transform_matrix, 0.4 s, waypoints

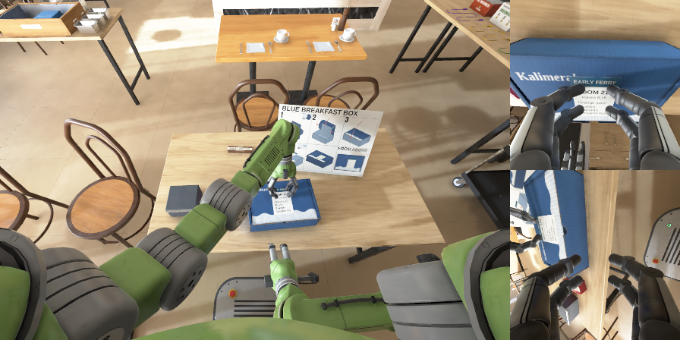R 225 -73 117, 61 5 -79, -78 -7 -62, 40, tips 19 -28 147, 18 28 147, -18 28 147, -18 -28 147. L 465 -105 107, -35 -4 -94, 10 -100 0, 31, tips 18 24 147, 18 -23 146, -18 -25 147, -18 25 147. Base. Head 0 57. Camera 99 -2 825, 55 0 -84, 0 -100 0
right matrix: 0.093 -0.784 0.614 0.225 -0.996 -0.075 0.055 -0.073 0.003 -0.617 -0.787 0.117; gripper: 0.040; thumb: 0.019 -0.028 0.147; index: 0.018 0.028 0.147; middle: -0.018 0.028 0.147; ring: -0.018 -0.028 0.147
left matrix: 0.933 0.099 -0.346 0.465 0.092 -0.995 -0.037 -0.105 -0.347 0.003 -0.938 0.107; gripper: 0.031; thumb: 0.018 0.024 0.147; index: 0.018 -0.023 0.146; middle: -0.018 -0.025 0.147; ring: -0.018 0.025 0.147
base: 0.000 0.000 0.000
head: 0.001 0.994

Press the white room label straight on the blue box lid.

right matrix: 0.093 -0.785 0.612 0.227 -0.996 -0.075 0.055 -0.073 0.003 -0.615 -0.789 0.117; middle: -0.018 0.028 0.146
left matrix: 0.933 0.099 -0.345 0.449 0.092 -0.995 -0.035 -0.105 -0.347 0.001 -0.938 0.116; gripper: 0.015; thumb: 0.018 0.014 0.147; index: 0.018 -0.014 0.147; middle: -0.018 -0.015 0.147; ring: -0.018 0.016 0.147
head: -0.001 0.992
